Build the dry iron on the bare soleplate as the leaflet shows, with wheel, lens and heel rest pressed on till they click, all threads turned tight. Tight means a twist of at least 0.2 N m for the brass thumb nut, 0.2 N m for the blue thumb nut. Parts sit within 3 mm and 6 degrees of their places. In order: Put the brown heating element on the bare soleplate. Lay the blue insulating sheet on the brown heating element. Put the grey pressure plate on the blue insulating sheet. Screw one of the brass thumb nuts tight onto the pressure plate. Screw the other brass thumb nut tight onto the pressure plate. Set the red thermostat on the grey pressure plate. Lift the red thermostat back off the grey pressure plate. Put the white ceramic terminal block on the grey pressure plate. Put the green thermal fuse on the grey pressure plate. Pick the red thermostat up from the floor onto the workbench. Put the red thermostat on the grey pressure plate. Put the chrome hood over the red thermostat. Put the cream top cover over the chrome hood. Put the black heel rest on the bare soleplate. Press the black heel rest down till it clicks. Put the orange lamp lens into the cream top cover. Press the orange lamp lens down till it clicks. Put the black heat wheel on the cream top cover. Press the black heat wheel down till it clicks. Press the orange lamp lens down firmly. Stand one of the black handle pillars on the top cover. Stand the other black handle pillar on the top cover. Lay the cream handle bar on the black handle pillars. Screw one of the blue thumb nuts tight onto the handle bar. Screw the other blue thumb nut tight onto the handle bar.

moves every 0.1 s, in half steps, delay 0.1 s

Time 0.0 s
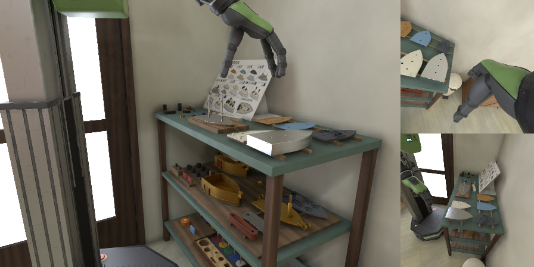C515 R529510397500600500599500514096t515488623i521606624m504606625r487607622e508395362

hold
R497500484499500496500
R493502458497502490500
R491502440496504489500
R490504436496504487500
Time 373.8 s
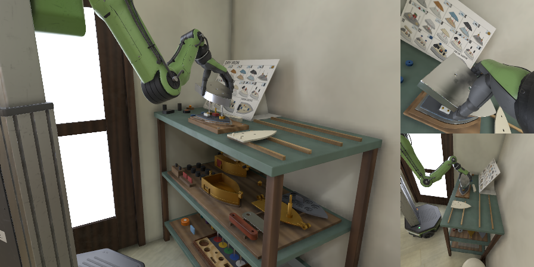C515 R517529518503600509588493547096t517490623i520612620m504608625r487604622e474517439

R501460502e499460498
R497458499e499458498
R499458496e499458496
R499462498e499458496
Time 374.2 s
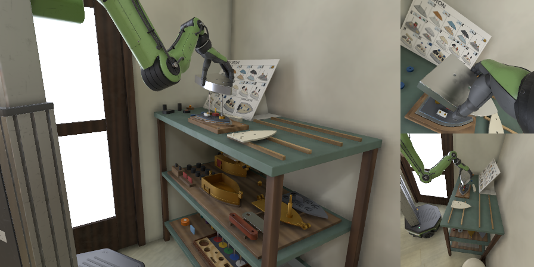C515 R517521518503600509588493548096t518490623i520613620m504608625r487604622e474508439

R501474502i499484505m500484501r501495501e496464495
hold
hold
hold
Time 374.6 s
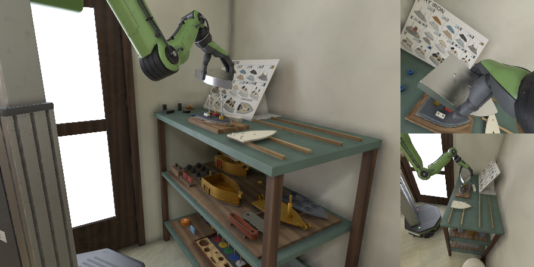C515 R517517518502600509588494548096t518490623i519613620m503608625r487605622e474503438

hold
hold
B500500503
B500500514
B500500531
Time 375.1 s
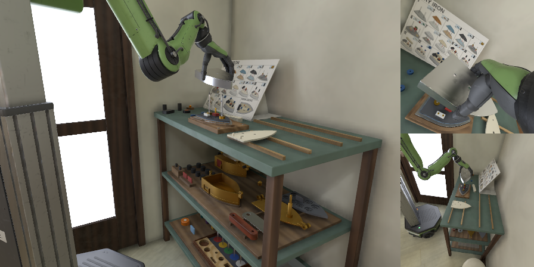C515 R517517518502600509587494548096t518490623i519613620m503608625r487605622e474504439

R497498503t496521502i499484505m501483501r502494501 B500500543
R497498503500500500500 B500500542
B500500526
hold
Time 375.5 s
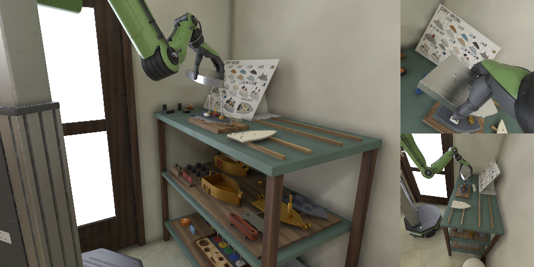C515 R506517533501600509581494558096t517490623i519613620m503608625r488605622e472504449

R503500495
hold
hold
hold
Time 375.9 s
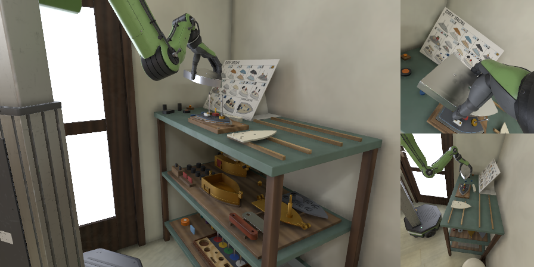C515 R506518532501600509581493558096t517490623i519613620m503608625r488605621e473504448

hold
hold
R505502490497502499500
R513506481493502498500
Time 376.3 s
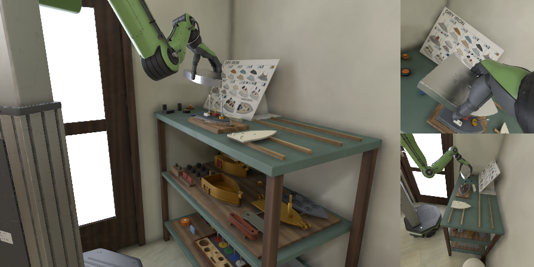C515 R506518532501600509581494558096t517490623i519613620m503608625r488605621e473504448

R519512469489504497500
R523514461486504496500
R528514456486504494500
R526512456484506495500
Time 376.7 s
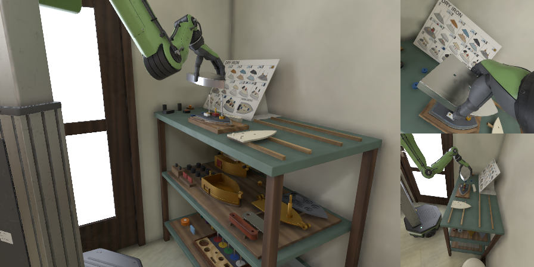C515 R510520526504600502582496556096t517490623i519613620m503608625r488605621e475503444

R523510461486506496500
R519506469489504497500t495521502i499485505r502493502
R512504479493502498500
R507502489496500499500
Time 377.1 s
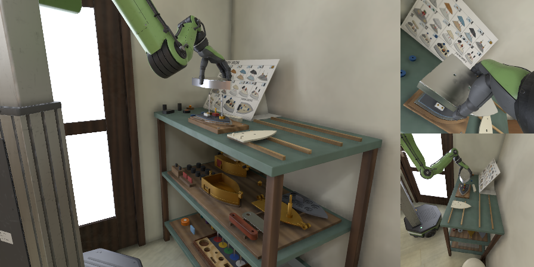C515 R516523517507599491584499554096t517490623i519613620m503608625r488605622e480501439

R503500495497500499500
hold
hold
R498498501
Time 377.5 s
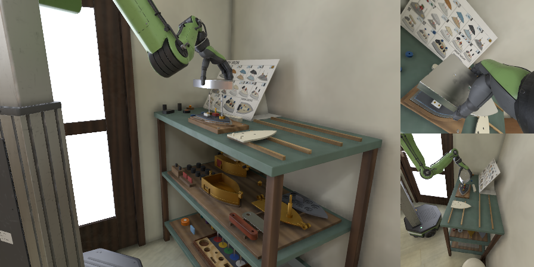C515 R516523516507599489584500554096t517490623i519613620m504608625r488605622e480501439

R498500501
R498508501e500510500
R498526501e500528500
R498540501e500542500
R500546500e500546500
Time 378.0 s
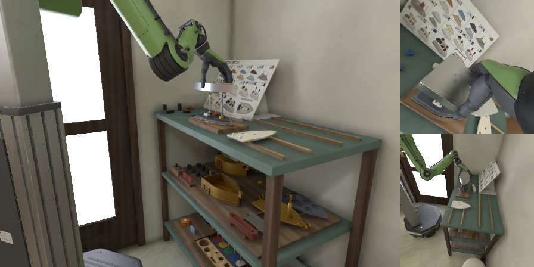C515 R516528516507599490584500554096t517490623i519613620m504608625r488605622e480506439

R500542500e501544502
R498532501e501536502
R499514503
hold
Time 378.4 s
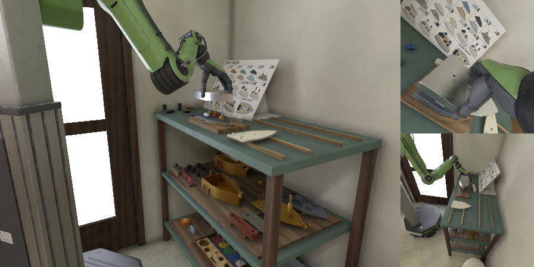C515 R516535516507599490584500554096t517490623i519613620m504608625r488605622e480513439

hold
hold
hold
R497502499503502501500
R496504499
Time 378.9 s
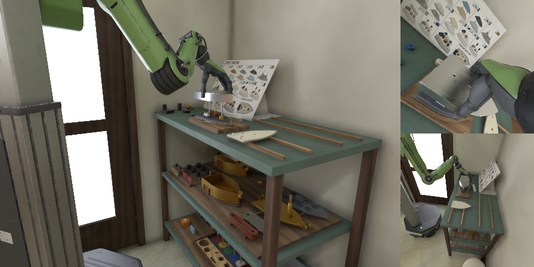C515 R516535516507599490584500554096t517490623i519613620m504608625r488605622e480513439

Ri499486504m502483501r501494501
hold
R500500500
hold
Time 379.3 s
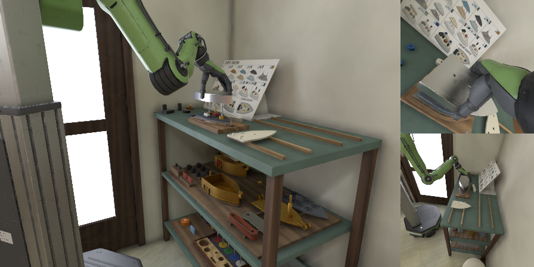C515 R516536516507599491585499553096t517490623i518612620m504608625r488605622e480513439

hold
R500500500
R500502500
R500504500
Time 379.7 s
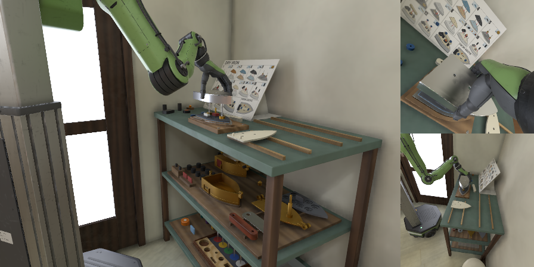C515 R516536516507599491585499553096t517490623i518612620m504608625r488605622e480513438

R500504500
R498506501
R498506501498500501500
hold
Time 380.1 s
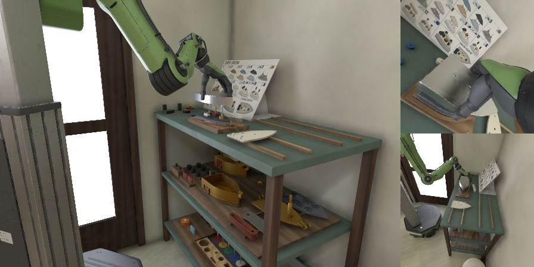C515 R516538516506599490585500553096t517490623i518612620m504608625r488605622e479513438

R501500502500500500500
R500498500
Rt497521502m501482502r500493502
R498500501
R498510501e500510500
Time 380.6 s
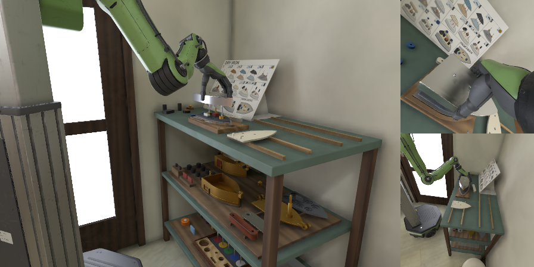C515 R516538516506599490585500553096t517490623i518612620m504608625r487605622e479513438

R498526501e500526500
R500538500e500540500
R500544500e500544500
R500540500e501544502
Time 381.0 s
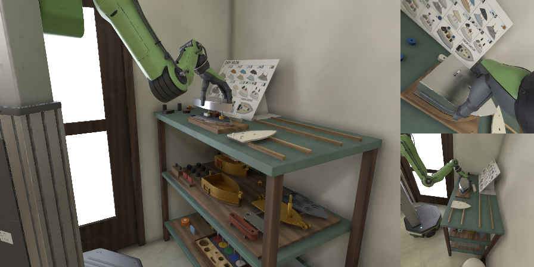C515 R516546516506599490585500553096t517490623i518612620m504608625r487605622e479521438

R498528501e501534502
Ri500487504m500482501r501494501
hold
hold
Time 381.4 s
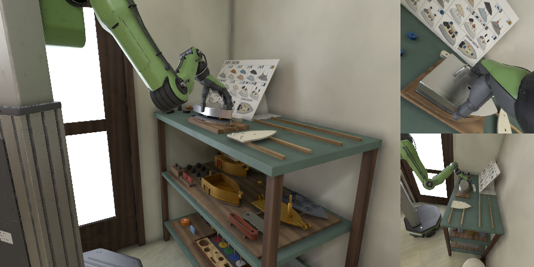C515 R516549516506599490585500553096t517490623i518612620m504608625r487605622e479525438

hold
R500508500
R504536499501498502500
R503540497
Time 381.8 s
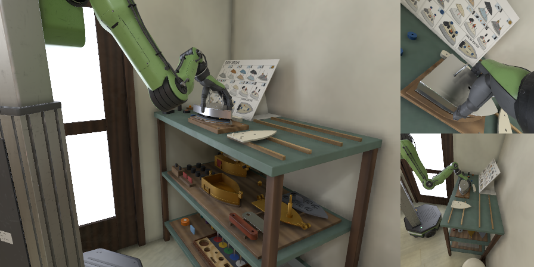C515 R516552516505599490585501553096t517490623i518612620m503608625r487605622e478525438

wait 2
R500500500
Rt494520501i501488504r501493502
hold
R499490503
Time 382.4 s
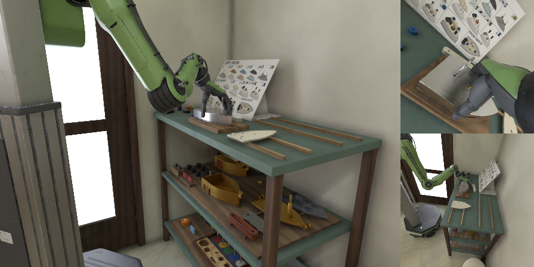C515 R516555516505599491584501554096t518491623i519612620m504608625r488605622e478526437

R499480503500502500500
R499472503
R499474503
hold
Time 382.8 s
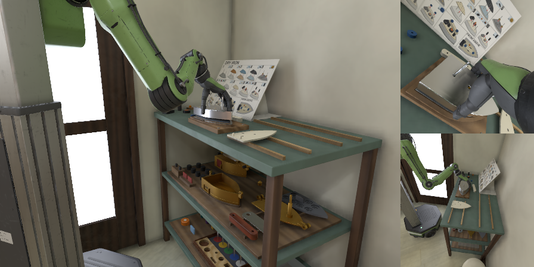C515 R516550516506599490585500553096t517491623i519613620m504609625r488605622e479525438

R499498503
R501504502
R501506502
R501508502
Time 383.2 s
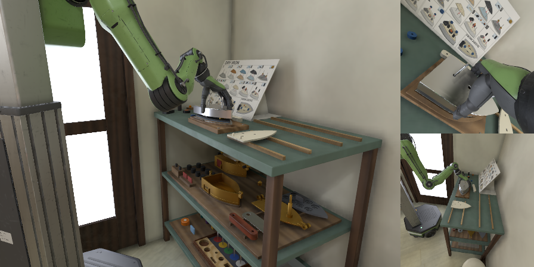C515 R516551516505599490585500553096t517491623i519613620m503609625r487605622e479525438

R501510502
R500514500501500502500
R500518500
R501516502501500502500
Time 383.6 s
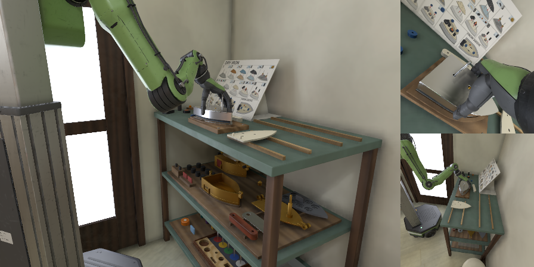C515 R516553516505599491585501553096t517491623i519613619m504609625r487605622e478526437

R501512502
hold
R501506502
hold
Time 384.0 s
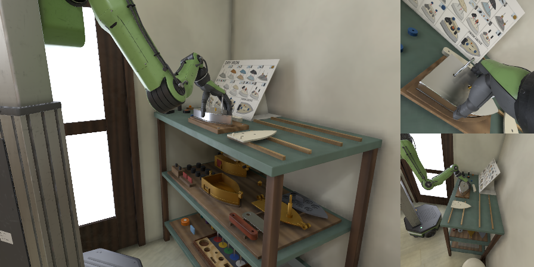C515 R516555516505600491585501553096t517491623i519613619m504609625r487605622e478526437

hold
Rt497509502i500493503m501490502r501497501
Rt499500500i500500501m500500501r500500501
Rt500499500i500501499m500502499r500502499
Rt500499500i500502498m500503498r500503498
Rt500499500i500503497m500504497r500504497
Rt500494498i500508494m500507495r500508495
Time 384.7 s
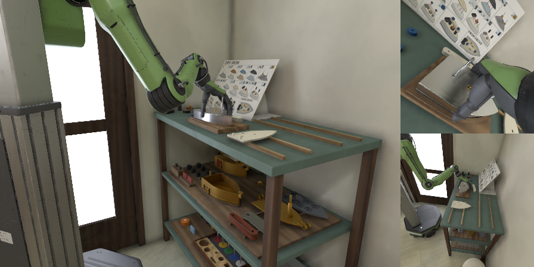C515 R516555516504600491585501553096t517487623i519615618m504611624r488608621e478526437

Rt499489493i501507495m500504496
Rt498491494i502503498m500502498r500505497
Rt498496497i502498502
Ri501495504
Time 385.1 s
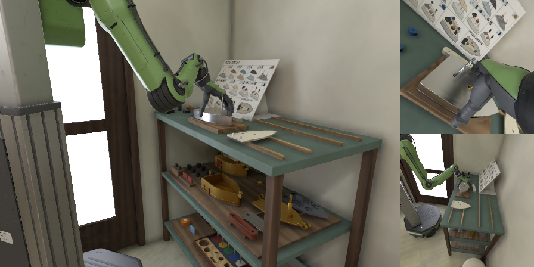C515 R516555516504600491585501553096t516477617i520622614m504616619r487615616e478526437

Rt500501501i500494505
Rt501501500
Ri500497502
hold
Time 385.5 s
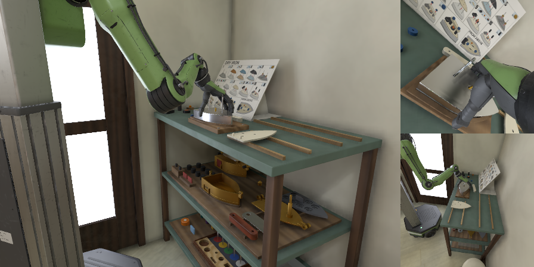C515 R516555516504600491585501553096t516479618i521616619m504616620r487615616e478526437

hold
Rt499500500
hold
Ri501499500
R497498499
R499496498
R500492500
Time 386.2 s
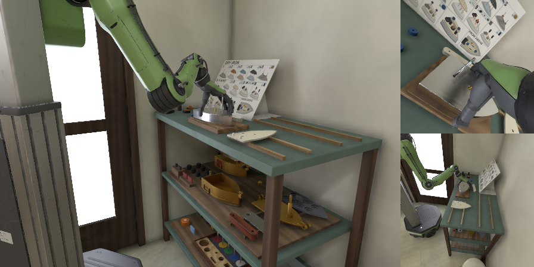C515 R516555516504599491585501553096t515479618i522614619m504616620r487615616e478526437

R500486500
R500478500499500498500
R500474500
R500468500499502498500i499501500
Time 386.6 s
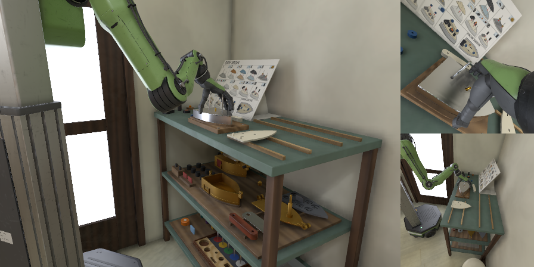C515 R516551516505599491585500553096t515479618i522614619m504616620r487615616e479525438

R500464500499502498500
R500472500
R498486501
hold
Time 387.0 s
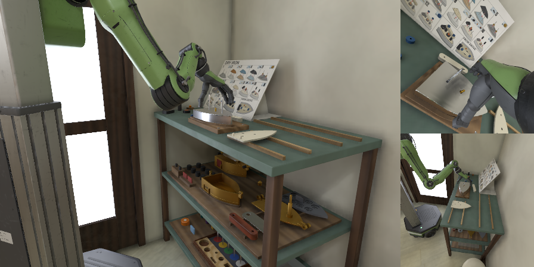C515 R516545516506599490586499552096t515479618i521615619m504616620r487615616e480524439

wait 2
Ri500499500
Rt500502501i500497502m500498501
Rt500505504i500494504m500495503r500498502
Rt500507505i500492505m500492505r500494504
Rt500507504m500493505r500492505
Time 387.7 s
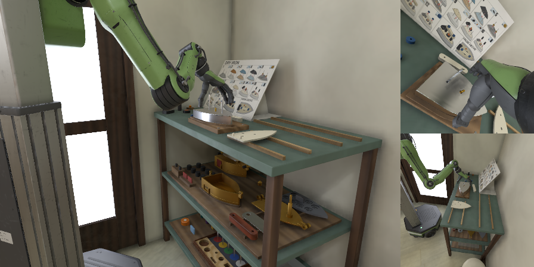C515 R516545516506599490586500552096t515481620i521612621m504613622r487615617e480524440

Rm500495503
hold
hold
hold
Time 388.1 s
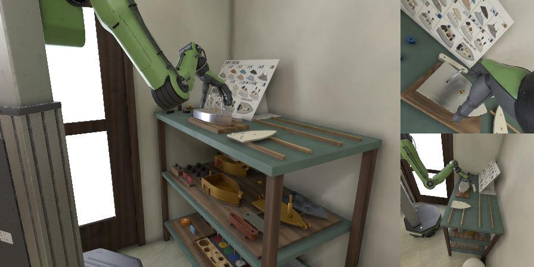C515 R516545516506599490586500552096t515487623i521606624m504607625r487607622e480524440

R531476511512492486500t500505502i500497501m500498500r500497500
R560456523524484471500t500520504i500489503m500493500
R573454525529480466500t500509502i500495501m500497500
R572466521528478468500t500497499i500501500
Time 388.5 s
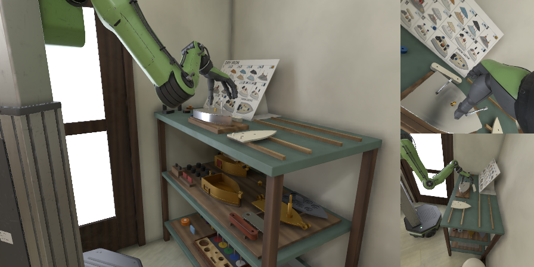C515 R524539520520598502580482557088t515498626i521599626m504602625r488604622e484522436

R567482512524474471500m500502500
R561496502521470472500
R555506489516468476500
R550510480511466482500
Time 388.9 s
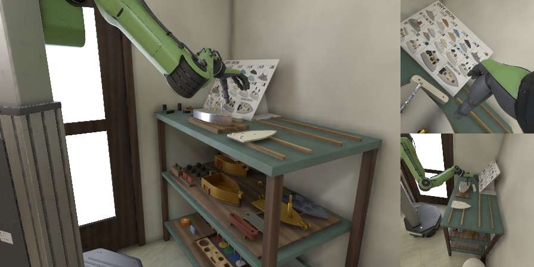C515 R539536523537590524561457566096t515491624i521603625m504604626r488604622e493513423

R542512474508464485500
R537512470505462490500
R531512465502462493500
R528512462499460496500
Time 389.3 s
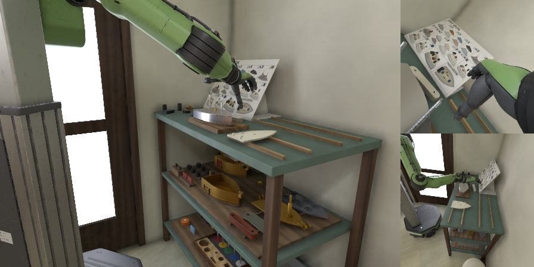C515 R549539516536584539534448579096t515490624i521603625m504604626r488604622e504494409

R523510455498460501500
R518508450495458504500
R514504443491458505500
R509502436488458508500
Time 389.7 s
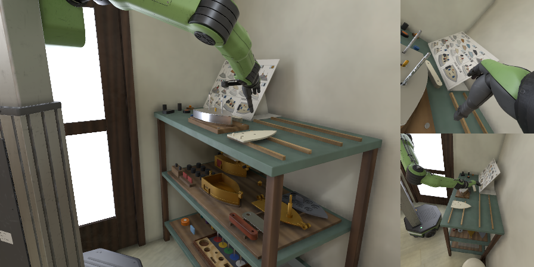C515 R553541505522586545509452587096t515490624i521603625m504604626r488604622e511478406

R503498430485458511500
R499494423483456512500
R494492420479458513500
R489492418475460512500
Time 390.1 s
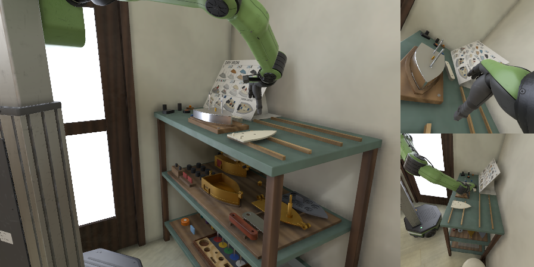C515 R552541489502593538484463592096t515490624i521603625m504604626r488604622e516464409

R485496419470460512500
R483500419470462512500
R480506424469466510500
R481512433469468508500
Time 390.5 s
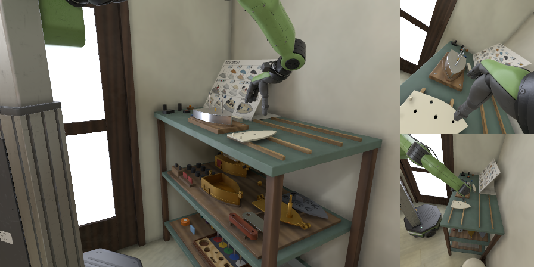C515 R549541471487598516461480590096t515490624i521603625m504604626r488604622e519454416

R481516445475474506500
R484514461482482504500
R491510478490490501500
hold
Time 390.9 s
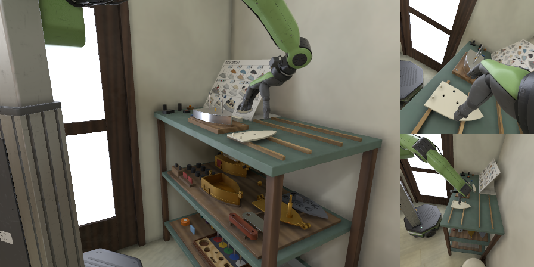C515 R546544461483599500449491586096t515490624i521603625m504604625r488604622e520452422

hold
hold
R498504501
R498518501e501518502
R500534500e501534502
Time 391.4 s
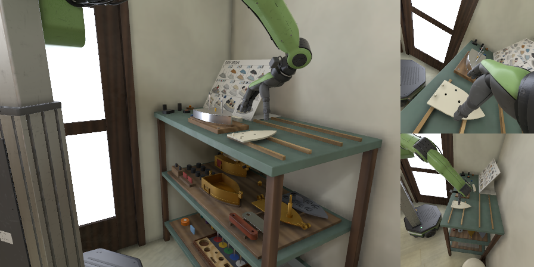C515 R545545461483599499449492586096t515490624i521603625m504604625r488604622e520453422

R502544499e501544502
R503542501e501544502
R501534502e501536502
Re501518502
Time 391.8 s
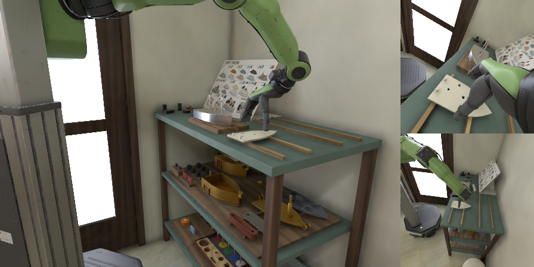C515 R546554461483599499449492586096t515490624i521603625m504604626r488604622e520462422

hold
hold
hold
hold
R497514499499502496500
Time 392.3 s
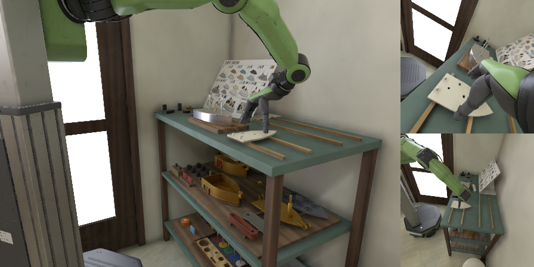C515 R546555461483599499449492586096t515490624i521603625m504604625r488604622e520462422

R496526499498502494500
R496526499498502492500
R498520501498502492500
R498516501499504492500
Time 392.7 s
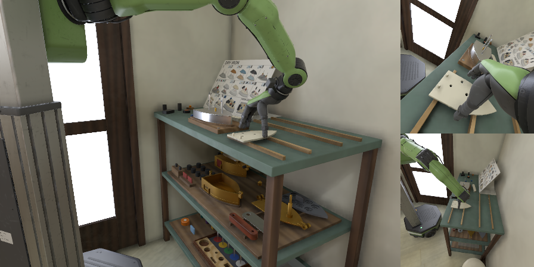C515 R545559461487599498450495586096t515490624i521603625m504604626r488604622e520463422

R497516499500504494500
R497512499500502494500
R498510501
R498508501499500498500
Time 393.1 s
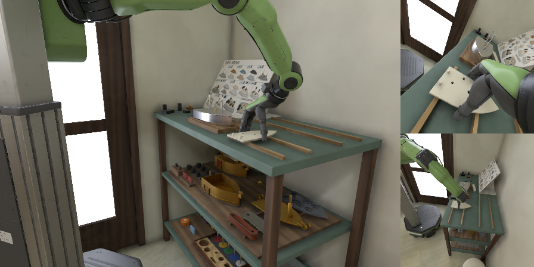C515 R545562461492600498451498587096t515490624i521603625m504604625r488604622e520463421

R500506500499502498500
R500502500
hold
hold
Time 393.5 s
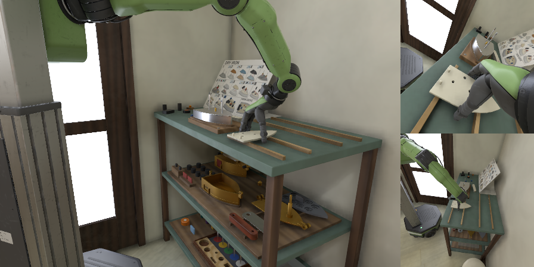C515 R545563461493600498452498588096t515490624i521603625m504604626r488604622e520464421

Rt500508501i500495500m500496500r500495500
R500500500
Ri500495500m500496500r500495500
Rt500499500i501500500m500495500r500495500
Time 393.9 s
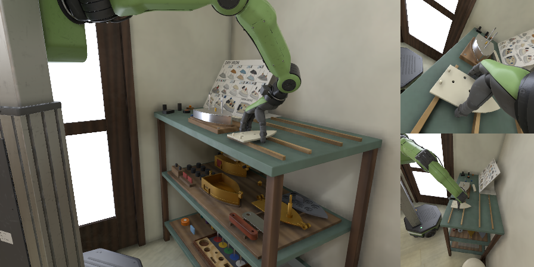C515 R545563461493600498452498588088t515496624i521599625m504600625r488599622e520464421

Rr500495500
Rm500495500r500495500
Rm500495500r500495500
Rt500504501i499498501m501500500r500498500
